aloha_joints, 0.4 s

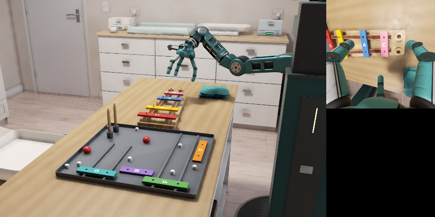R joints -67 70 58 60 -98 128, 178 603 927, -29 22 -93, 77 -53 -37, 134, tips 0 -76 152, 65 37 153, -65 38 153. Torso joints 435. Base. Camera -1429 238 1366, 90 25 -35, 27 -96 0
[-1.165, 1.218, 1.007, 1.054, -1.718, 2.229, 0.91, 0.000, -0.076, 0.152, 0.065, 0.037, 0.153, -0.065, 0.038, 0.153, 0.435, 0.000, 0.000, 0.000]

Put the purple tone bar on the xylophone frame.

[-1.174, 1.212, 1.025, 1.046, -1.720, 2.240, 0.91, 0.000, -0.076, 0.152, 0.065, 0.038, 0.153, -0.066, 0.037, 0.153, 0.435, -0.026, 0.000, -0.004]
